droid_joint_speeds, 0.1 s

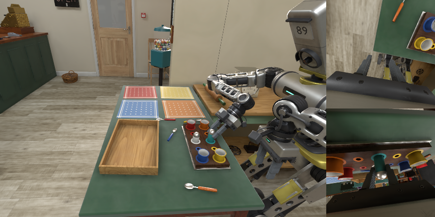R joints 74 29 -90 132 -150 90 -94, 408 -25 67, 68 18 -71, -26 97 0, 29. L joints 90 66 -76 124 99 -102 59, 348 255 140, 0 0 -100, 0 -100 0, 50. Torso joints 286. Base. Camera 713 629 543, -9 -88 -46, -100 8 4

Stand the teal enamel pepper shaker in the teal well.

[-0.04, -0.03, -0.06, -0.04, -0.08, -0.02, 0.03, 0.79, 0.00, 0.00, 0.00, 0.00, 0.00, 0.00, 0.00, 0.55, 0.000, 0.000, 0.000, 0.00]
